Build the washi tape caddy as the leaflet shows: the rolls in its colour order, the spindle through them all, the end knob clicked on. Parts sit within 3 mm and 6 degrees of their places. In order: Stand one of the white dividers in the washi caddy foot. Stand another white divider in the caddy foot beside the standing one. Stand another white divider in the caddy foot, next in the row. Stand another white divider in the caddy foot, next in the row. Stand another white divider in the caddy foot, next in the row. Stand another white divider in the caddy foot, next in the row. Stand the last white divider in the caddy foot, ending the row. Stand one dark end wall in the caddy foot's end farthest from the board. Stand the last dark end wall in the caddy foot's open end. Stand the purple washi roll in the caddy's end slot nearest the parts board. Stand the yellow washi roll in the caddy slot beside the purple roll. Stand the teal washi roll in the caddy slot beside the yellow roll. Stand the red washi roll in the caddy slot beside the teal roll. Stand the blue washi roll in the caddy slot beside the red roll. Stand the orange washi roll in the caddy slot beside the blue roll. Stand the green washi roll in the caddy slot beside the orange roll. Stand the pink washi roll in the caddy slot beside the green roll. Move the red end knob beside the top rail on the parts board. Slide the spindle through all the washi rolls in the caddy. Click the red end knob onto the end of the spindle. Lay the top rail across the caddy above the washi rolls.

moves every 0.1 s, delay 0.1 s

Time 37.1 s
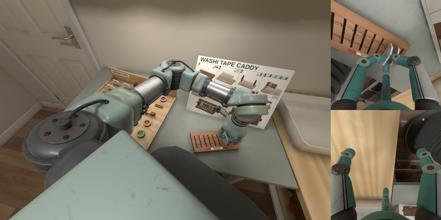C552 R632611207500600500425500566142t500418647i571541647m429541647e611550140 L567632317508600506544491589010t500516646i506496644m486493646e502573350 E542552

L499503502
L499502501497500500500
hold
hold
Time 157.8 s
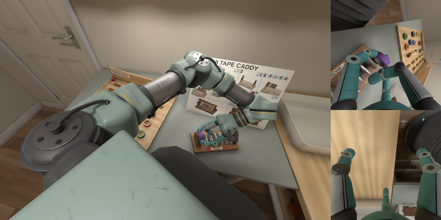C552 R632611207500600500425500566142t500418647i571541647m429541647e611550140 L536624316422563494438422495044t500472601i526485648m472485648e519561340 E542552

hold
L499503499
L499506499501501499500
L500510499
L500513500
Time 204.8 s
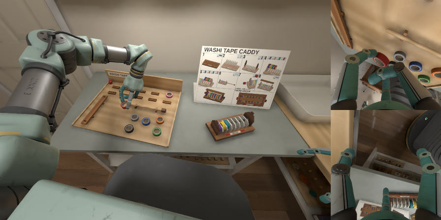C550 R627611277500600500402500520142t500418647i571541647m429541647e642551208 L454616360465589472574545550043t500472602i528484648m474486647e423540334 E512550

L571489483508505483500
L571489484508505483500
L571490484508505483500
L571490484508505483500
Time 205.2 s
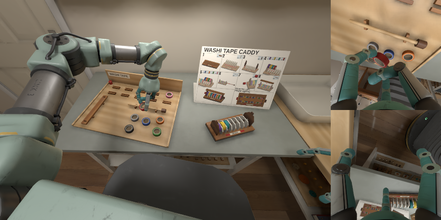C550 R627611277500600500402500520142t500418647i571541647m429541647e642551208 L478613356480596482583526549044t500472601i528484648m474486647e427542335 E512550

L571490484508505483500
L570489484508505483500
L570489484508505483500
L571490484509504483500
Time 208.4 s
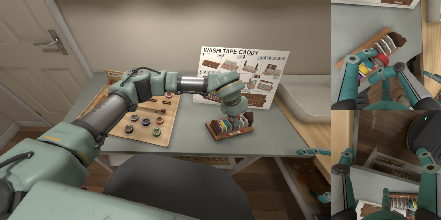C550 R627612277500600500402500520142t500418647i571541647m429541647e642551208 L577611337554583515580444522044t500472602i528484648m474486647e475565332 E512550

L498504499
L498508499500501499500
L498508499
hold
L499501499
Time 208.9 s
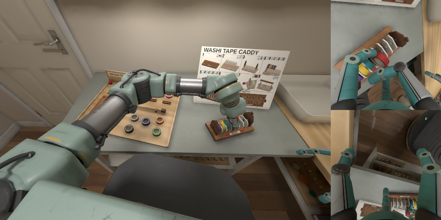C550 R627612277500600500402500520142t500418647i571541647m429541647e642551208 L577613337555583515580444522043t500472602i528484648m474486647e474567332 E512550

hold
hold
hold
L501499499
L502499499
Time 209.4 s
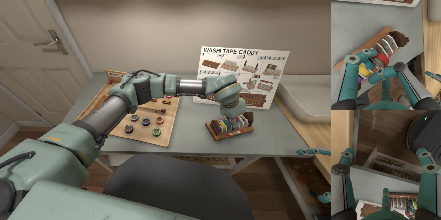C550 R627612277500600500402500520142t500418647i571541647m429541647e642551208 L577613337555582515580443522044t500472601i528484648m474486647e474568332 E512550

L503500499
L501501500
L497503499502500496500
L494505498503500490500
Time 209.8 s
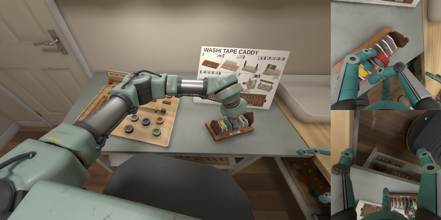C550 R627612277500600500402500520142t500418647i571541647m429541647e641551208 L578614337555582515580443522043t500472602i528484648m474486647e475568331 E512550

L490508497505500484500
L489510497505500481500
L490509496504500483500
L493508497503500487500
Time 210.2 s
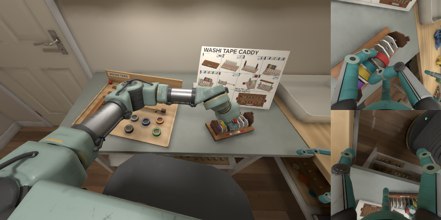C550 R627612277500600500402500520142t500418647i571541647m429541647e642551208 L576617337567572518569430519044t500472601i528484648m474486647e467576332 E512550

L495507497503500491500
L496506498502500493500
hold
L497501499501500497500
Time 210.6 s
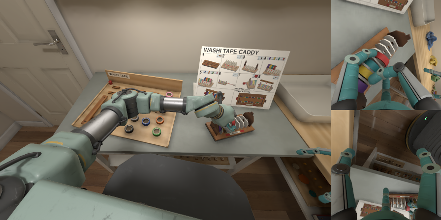C550 R627612277500600500402500520142t500418647i571541647m429541647e642551208 L575619336574564520562423517044t500472602i528484648m474486647e461585330 E512550

hold
hold
hold
hold
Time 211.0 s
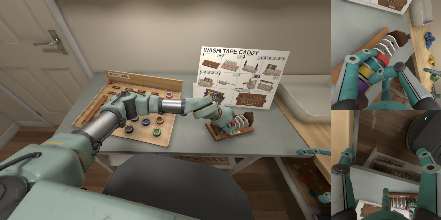C550 R627612277500600500402500520142t500418647i571541647m429541647e642551208 L574620336575563521560422516043t500472602i528484648m474486647e460587329 E512550

L499499499i503498500m497498500
Lt500500499
Li503498500m498499499
Lt500500501i503498500m497499500
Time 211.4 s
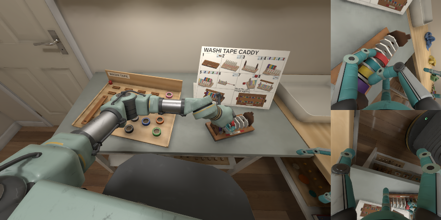C550 R627612277500600500402500520142t500418647i571541647m429541647e642551208 L574620336575563521560422516047t500472601i530483648m472485647e460587329 E512550

Li503498500m497498500
Li503498500m496498500
Lm497498500
Lt500500499i502499499m497498500
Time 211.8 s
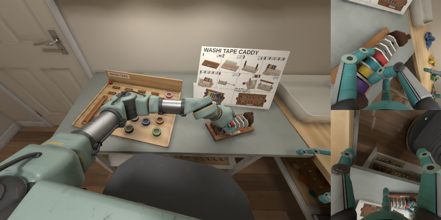C550 R627612277500600500402500520142t500418647i571541647m429541647e642551208 L574620336575563521561422516052t500472602i533481648m469483647e460587329 E512550

Li502499499m498498500
Lm498498499
Lt500500501m498498500
Lm498498500
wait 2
L499483499t500500499
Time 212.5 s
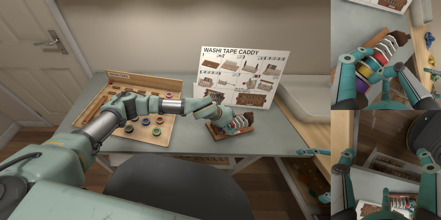C550 R627612277500600500402500520142t500418647i571541647m429541647e642551208 L574620336575563521561422516057t500472602i535480647m465480647e460587329 E512550

L498467499
L493451500498499503500
L484448501496498507500t500500501
L468459503493497514500
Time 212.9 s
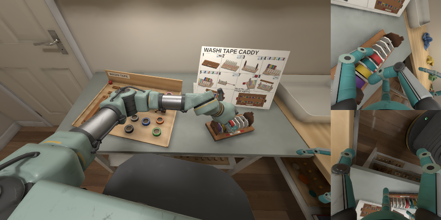C550 R627612277500600500402500520142t500418647i571541647m429541647e642551208 L574612336575563521561422516057t500472601i535480647m465479647e460582331 E512550

L452476505490496520500
L440491507488494525500
L434500507486494527500t500500499
L432503507485494529500
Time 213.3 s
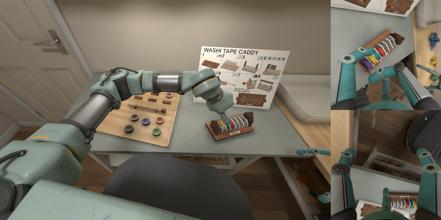C550 R627612277500600500402500520142t500418647i571541647m429541647e642551208 L561603338561577517573437526057t500472603i535480647m465479647e456566336 E512550

L432505508485493530500
L432505508485493530500t500500501
L432506509485493530500t500500501
L431506509485493530500
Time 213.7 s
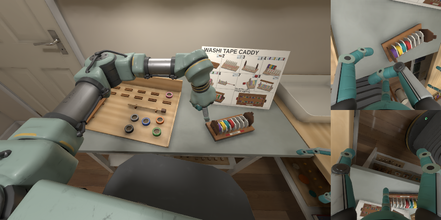C550 R627612277500600500402500520142t500418647i571541647m429541647e642551208 L539605340533594507586467540057t500472602i535480647m465479647e450554338 E512550

L431507509485493530500
L431507508485493529500t500500499
L432507508485493529500
L432507509485493529500
